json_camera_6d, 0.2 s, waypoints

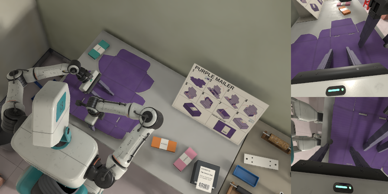R -255 127 1757, -7 36 93, 48 -81 35, 90. L -205 8 1815, 62 62 48, -48 78 -40, 56. Base. Camera 1686, 9 -41 -91
{"right": {"position": [-0.255, 0.127, 1.757], "rotation": [-0.877, -0.466, 0.119, 0.477, -0.808, 0.346], "gripper": 0.090}, "left": {"position": [-0.205, 0.008, 1.815], "rotation": [0.625, -0.022, -0.780, -0.475, 0.783, -0.402], "gripper": 0.056}, "base": [0.000, 0.000, 0.000]}

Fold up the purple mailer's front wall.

{"right": {"position": [-0.252, 0.123, 1.758], "rotation": [-0.876, -0.467, 0.119, 0.477, -0.807, 0.348], "gripper": 0.090}, "left": {"position": [-0.211, 0.018, 1.838], "rotation": [0.658, 0.011, -0.753, -0.478, 0.779, -0.406], "gripper": 0.056}, "base": [0.000, 0.000, 0.000]}
